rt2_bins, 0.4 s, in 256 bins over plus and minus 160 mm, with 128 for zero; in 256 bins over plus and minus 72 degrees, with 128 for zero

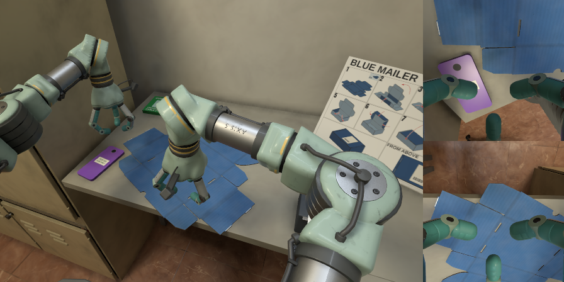R 484 -9 130, 6 12 -99, 45 88 14, 40, tips 0 -28 132, 24 14 132, -24 14 132. L 639 300 128, -11 -7 -99, 6 -100 6, 40, tips 0 28 133, 24 -14 133, -24 -14 133. Base. Camera 136 -226 615, 71 29 -64, 34 -94 -5

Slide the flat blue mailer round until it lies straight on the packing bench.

0 128 129 102 128 128 128 184 128 128 128 128 128 128 128 128 128 128 128 103 128 128 128 183 128 128 128 128 128 128 128 128 128 128 128 128
